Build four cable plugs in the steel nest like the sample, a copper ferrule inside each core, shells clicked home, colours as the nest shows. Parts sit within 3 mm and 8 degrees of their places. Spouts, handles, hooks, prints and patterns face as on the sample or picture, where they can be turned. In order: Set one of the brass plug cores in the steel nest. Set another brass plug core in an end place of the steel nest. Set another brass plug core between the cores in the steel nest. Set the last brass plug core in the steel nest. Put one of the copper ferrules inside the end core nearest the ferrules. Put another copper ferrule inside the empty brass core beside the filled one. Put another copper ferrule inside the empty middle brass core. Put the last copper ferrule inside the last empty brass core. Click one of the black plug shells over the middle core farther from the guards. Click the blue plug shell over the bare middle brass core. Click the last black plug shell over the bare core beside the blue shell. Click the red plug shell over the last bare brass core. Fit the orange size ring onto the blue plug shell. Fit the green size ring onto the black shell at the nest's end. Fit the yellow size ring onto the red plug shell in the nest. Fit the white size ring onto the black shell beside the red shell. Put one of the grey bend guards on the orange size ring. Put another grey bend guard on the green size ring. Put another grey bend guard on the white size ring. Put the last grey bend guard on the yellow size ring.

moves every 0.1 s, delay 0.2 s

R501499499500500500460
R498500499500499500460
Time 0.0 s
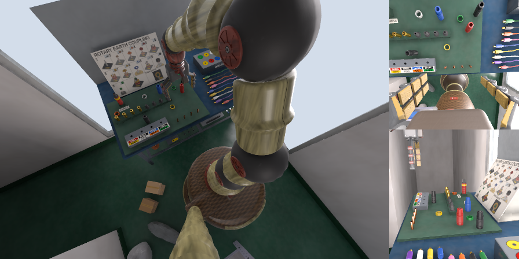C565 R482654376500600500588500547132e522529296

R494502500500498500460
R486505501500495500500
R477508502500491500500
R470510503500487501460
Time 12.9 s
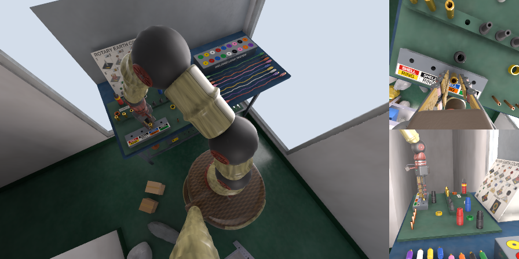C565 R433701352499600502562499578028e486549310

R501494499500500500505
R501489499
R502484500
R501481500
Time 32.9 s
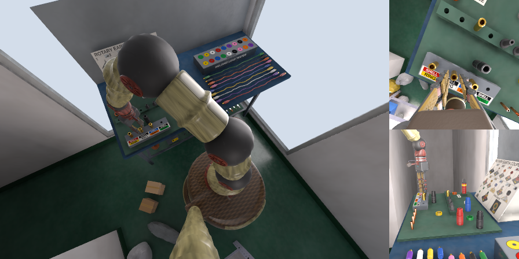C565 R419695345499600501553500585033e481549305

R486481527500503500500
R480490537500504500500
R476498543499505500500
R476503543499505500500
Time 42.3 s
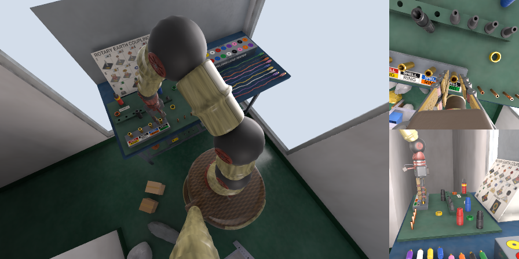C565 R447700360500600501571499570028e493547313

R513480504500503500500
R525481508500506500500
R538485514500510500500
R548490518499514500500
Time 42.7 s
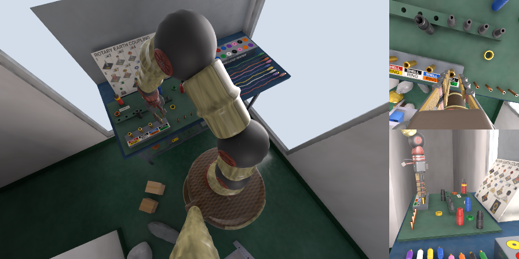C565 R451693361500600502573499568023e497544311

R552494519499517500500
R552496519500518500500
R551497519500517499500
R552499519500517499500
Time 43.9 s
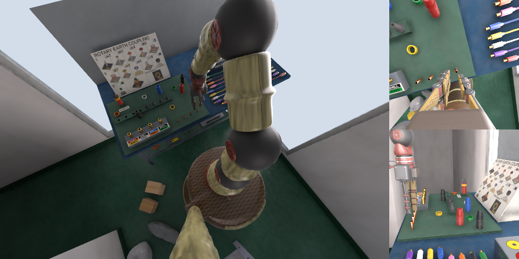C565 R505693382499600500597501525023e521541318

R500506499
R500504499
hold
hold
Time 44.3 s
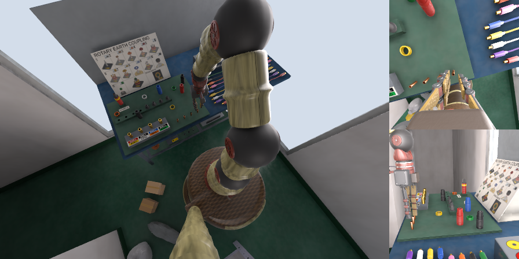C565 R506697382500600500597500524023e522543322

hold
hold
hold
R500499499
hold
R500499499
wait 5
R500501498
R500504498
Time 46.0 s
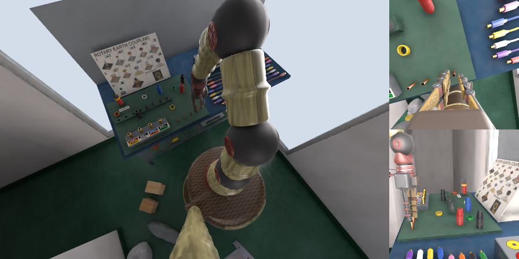C565 R506701382500600500597500524023e521545323

R501507499
R501504499
hold
hold
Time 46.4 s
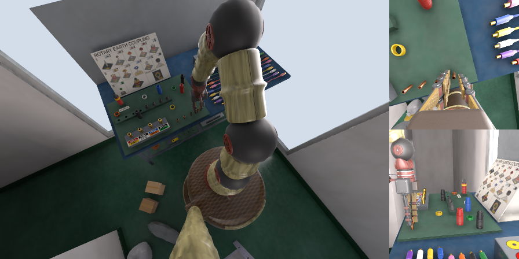C565 R506705382500600500597500524023e520547326

hold
R500499499500500500477
hold
hold
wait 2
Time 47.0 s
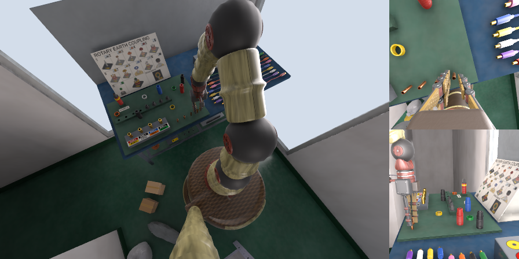C565 R506705382500600500597500524021e520548327

hold
hold
hold
hold
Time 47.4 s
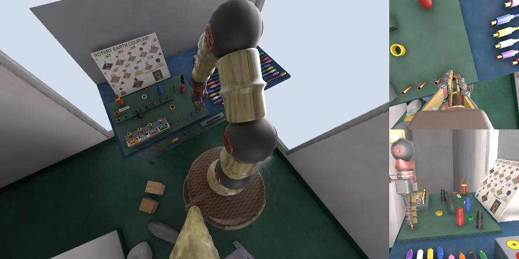C565 R506705382500600500597500524007e520548327

hold
hold
hold
R501495499
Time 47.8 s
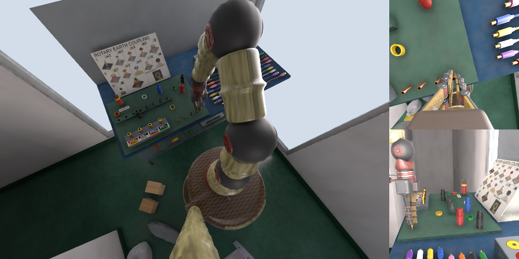C565 R506705382500600500597500524006e520548327

R501490499
R501485499
R499482498500499500500
R493477496501497500500
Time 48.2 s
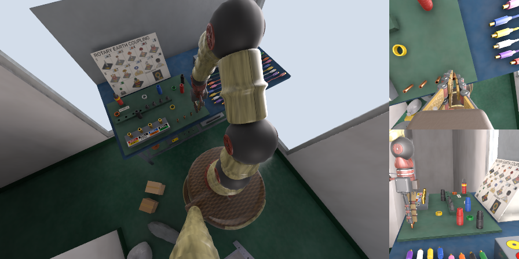C565 R506703382500600500597500524006e520547325

R484472493502494501500
R470471487503490501500
R459474482504487502500
R452478479505484503500
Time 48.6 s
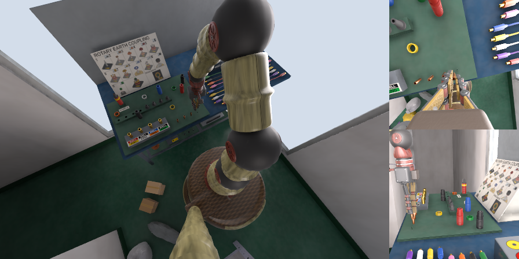C565 R501693380499600503595500530006e521542318

R451481479505483504500
R450484479505482504500
R450486479505483504500
R450487478504484505500
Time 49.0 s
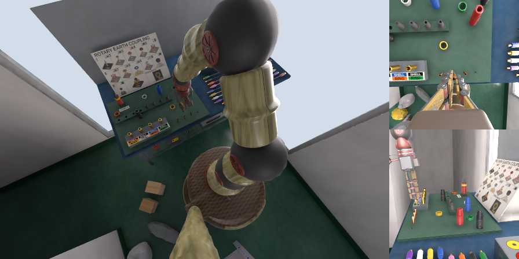C565 R481685372495599510586499551006e517537306

R450489478503486505500
R454492480502490504500
R460496483501495502500
R470502487
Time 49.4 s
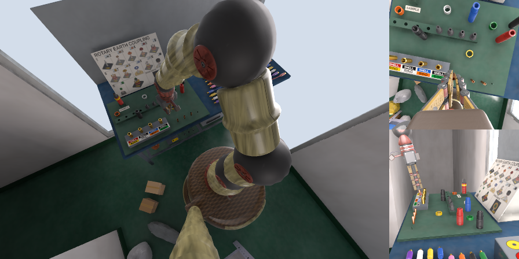C565 R460680364488598514573499568006e514535299

R480507491
R491509495
R499509498
R502506500
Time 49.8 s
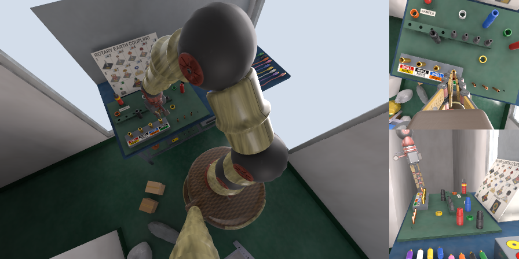C565 R449682359487598514571499570006e509536299

R502503500
hold
R501500499
hold
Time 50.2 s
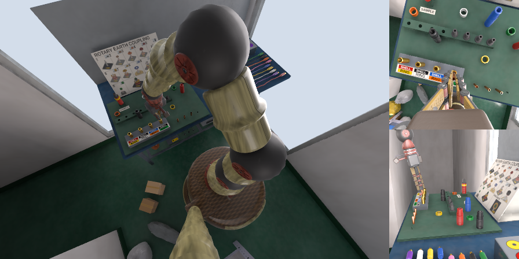C565 R448685359486598514571500570006e507537300

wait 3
R502498500
R503498500
hold
R502498500
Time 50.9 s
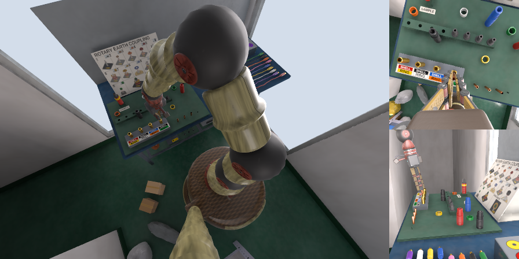C565 R448685359486598514571500570006e506538300

hold
hold
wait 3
R501504500499500500500
R501509500498500499500
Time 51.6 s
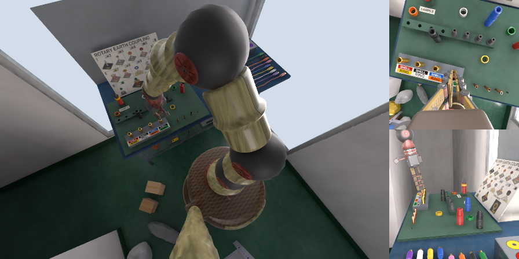C565 R449685359486598514571500570006e507537300

R501510500
R500506501
R501504499
R502502499
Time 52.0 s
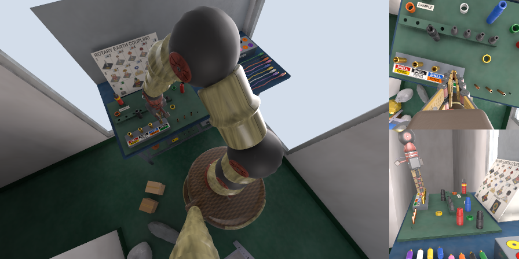C565 R449689359487598512571500570006e504539303

R502500499499500499500
R502499500497500497500
R500499501494500494500
R498500503491500491500
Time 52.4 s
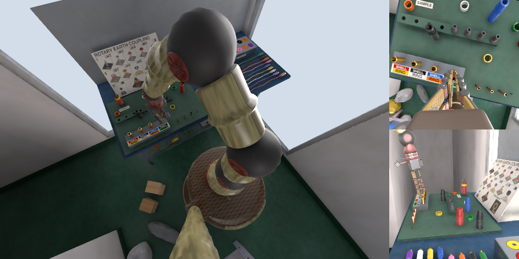C565 R449690359488599511571500570006e503540304

R497501503491500491500
R498501503493500494500
R500499501497500497500
hold
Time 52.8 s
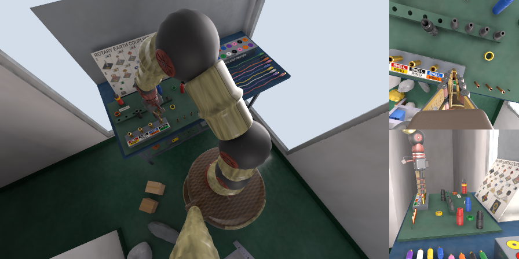C565 R448691360500600500571500570006e498543309

hold
hold
hold
hold
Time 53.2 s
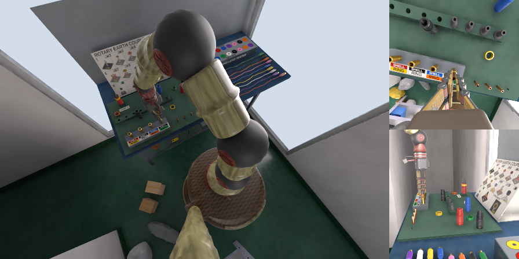C565 R447691360502600498571500570006e496544311

R501499500
R501500500
hold
hold
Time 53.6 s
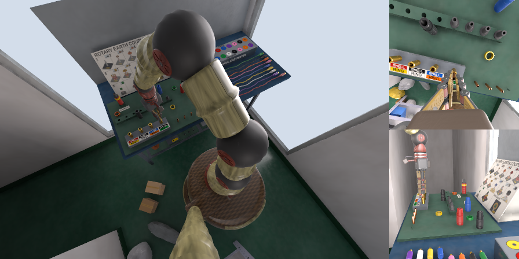C565 R447691361502600498571500570006e496544311

hold
R501502500
R501506499
R501508499
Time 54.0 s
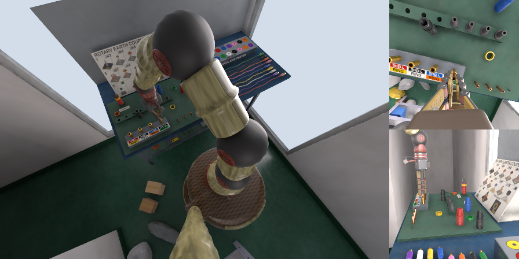C565 R447691361502600498571500570006e496544311

R501507500
R501505500
R501503500
hold
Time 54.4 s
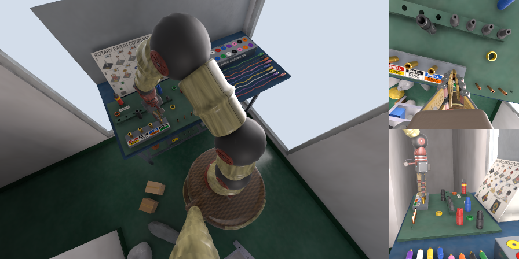C565 R447695361502600498571500570006e494546313

hold
hold
hold
R502498499
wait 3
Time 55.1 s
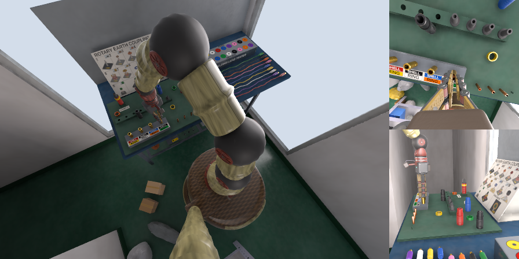C565 R447696361502600498571500570006e494546313

R501498499500500500512
hold
hold
hold
hold
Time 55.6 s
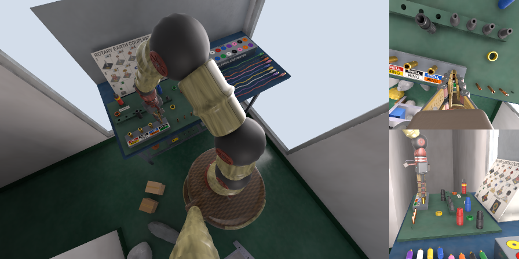C565 R447696360502600498571500570007e494546313

R502499500
hold
hold
hold
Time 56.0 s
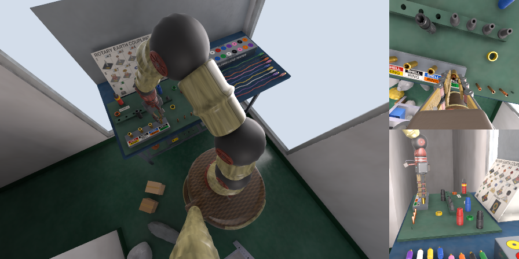C565 R447696361502600498571500570018e494546313

hold
R501492499500500500505
R502486500
R508483502500502501500
R516486504500504501500
R528491509500508500500
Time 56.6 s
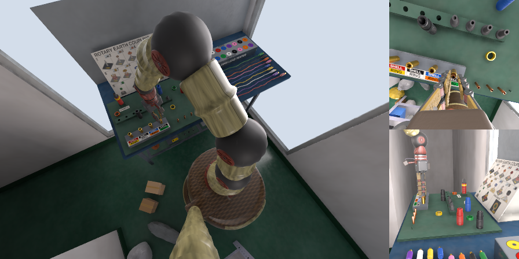C565 R448693361502600498571500570020e495545312

R538496512500512500500
R543501514500515500500
R543503514501516500500
R542506514501517500500
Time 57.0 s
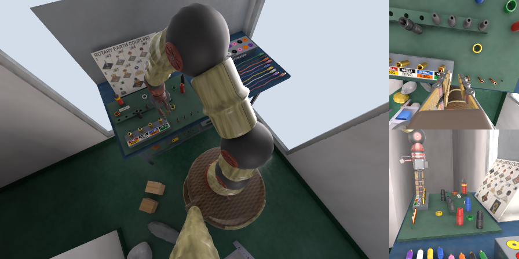C565 R460690365500600498580501560023e502542311

R542507513501517500500
R544508514501516500500
R545510514501515499500
R541512513501510499500
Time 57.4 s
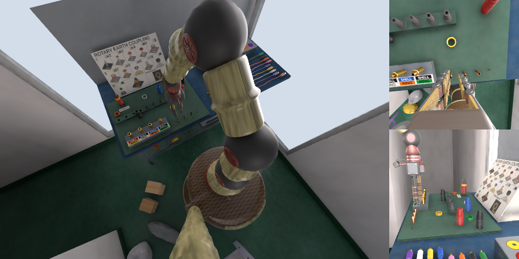C565 R477693370499600499592501538023e509542314

R535514511501506499500
R525514508
R515514504
R507512502
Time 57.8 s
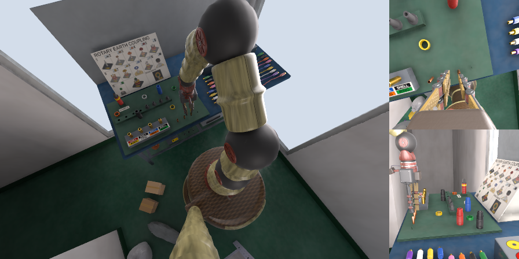C565 R492699375499600499597501525023e515543319

R503511499
R501507499
R500504499
hold
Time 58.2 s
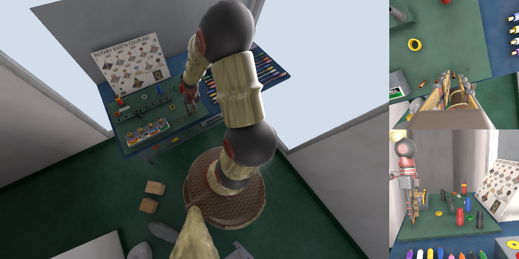C565 R495704376500600500597500526023e515546323

hold
hold
R501499499500500500477
hold
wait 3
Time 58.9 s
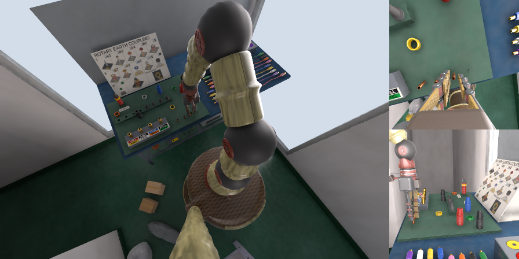C565 R495705376500600500597500526023e515547324

hold
hold
hold
hold
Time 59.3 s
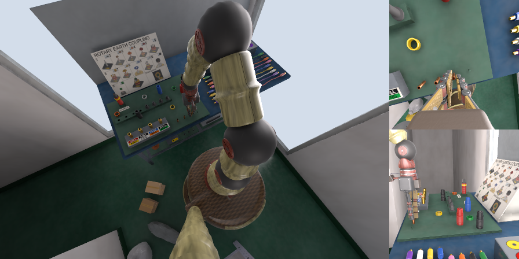C565 R495705376500600500597500526008e515547324

hold
hold
hold
hold
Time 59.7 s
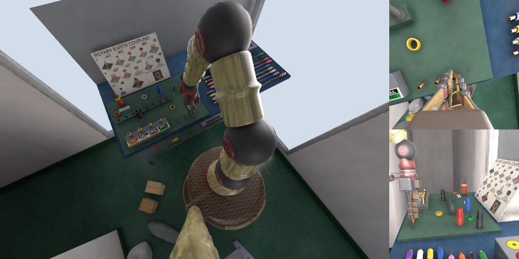C565 R495705376500600500597500526006e515547324

hold
R501495500
R501490500
R501485499
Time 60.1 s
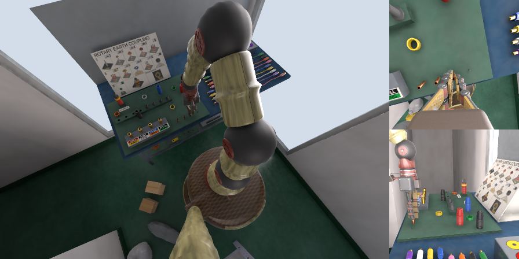C565 R495705376500600500597500526006e515547324

R500482498
R494478496501497500500
R485474493502494501500
R472473488503490501500
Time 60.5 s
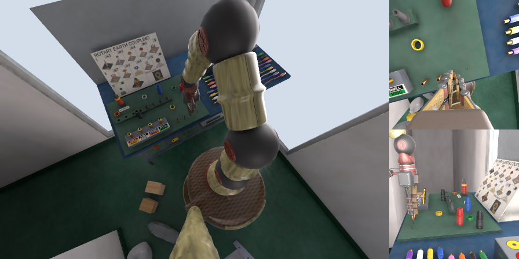C565 R495699376500600500597500526006e516544320

R463475484504486502500
R458479482504484502500
R458482481504483503500
R459485481504483504500
